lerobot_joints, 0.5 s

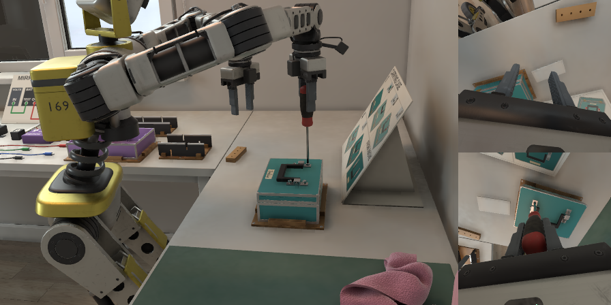R joints 108 2 -101 65 -69 88 47, 492 29 243, 1 1 -100, 23 -97 0, 29. L joints 108 57 -100 127 101 -88 24, 340 201 201, 0 0 -100, 71 71 0, 52. Torso joints 350. Base. Camera 281 -1114 552, 1 94 -34, 100 -3 -6
{"right_j1.pos": 108.2, "right_j2.pos": 2.2, "right_j3.pos": -101.5, "right_j4.pos": 65.0, "right_j5.pos": -69.1, "right_j6.pos": 87.9, "right_j7.pos": 47.2, "right_grip.pos": 26, "left_j1.pos": 108.0, "left_j2.pos": 57.3, "left_j3.pos": -100.1, "left_j4.pos": 127.5, "left_j5.pos": 100.6, "left_j6.pos": -88.4, "left_j7.pos": 24.1, "left_grip.pos": 47, "t1.pos": 350.0, "forward.pos": 0.0, "left.pos": 0.0, "turn_left.pos": 0.0}

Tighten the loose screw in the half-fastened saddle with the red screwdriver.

{"right_j1.pos": 111.4, "right_j2.pos": 1.1, "right_j3.pos": -107.2, "right_j4.pos": 65.1, "right_j5.pos": -64.0, "right_j6.pos": 84.8, "right_j7.pos": 113.6, "right_grip.pos": 0, "left_j1.pos": 108.0, "left_j2.pos": 57.3, "left_j3.pos": -100.1, "left_j4.pos": 127.4, "left_j5.pos": 100.7, "left_j6.pos": -88.4, "left_j7.pos": 24.0, "left_grip.pos": 47, "t1.pos": 349.9, "forward.pos": -0.2, "left.pos": 0.0, "turn_left.pos": 0.0}
